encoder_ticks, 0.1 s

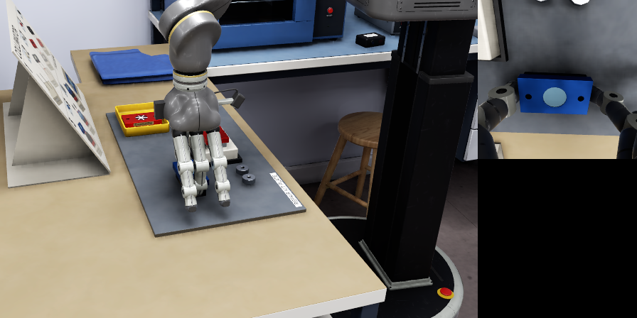R joints -33 66 7 67 -23 56 -70, 607 416 878, 0 1 -100, -12 99 1, 78, tips 0 -55 176, 30 110 169, 0 46 178, -30 111 168. Torso joints 884. Camera 765 1437 1458, -21 -86 -47, -97 22 3
1669,2801,2126,2805,1789,2680,1250,78,0,-55,176,30,110,169,0,46,178,-30,111,168,884

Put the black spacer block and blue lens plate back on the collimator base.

1669,2798,2126,2806,1789,2681,1249,63,0,-38,174,30,103,173,0,20,173,-30,103,173,884
